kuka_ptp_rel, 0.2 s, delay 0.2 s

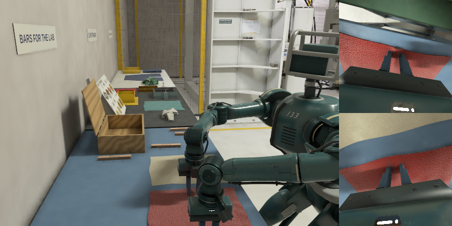R joints 90 -12 -90 53 -91 90 -24, 494 119 15, 1 -1 -100, -100 2 -1, 23. L joints 112 57 -122 89 -78 77 -64, 497 362 16, 2 0 -100, 100 -2 2, 22. Torso joints 248. Base. Camera 663 1001 563, -9 -96 -28, -100 10 0

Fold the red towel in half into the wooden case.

R: PTP_REL {A1 -0.03, A2 -0.67, A3 -0.11, A4 -1.06, A5 0.04, A6 0.27, A7 -0.44}
R: GRIP(10.3)
L: PTP_REL {A1 0.09, A2 0.24, A3 0.03, A4 0.38, A5 -0.24, A6 -0.29, A7 0.20}
L: GRIP(9.8)
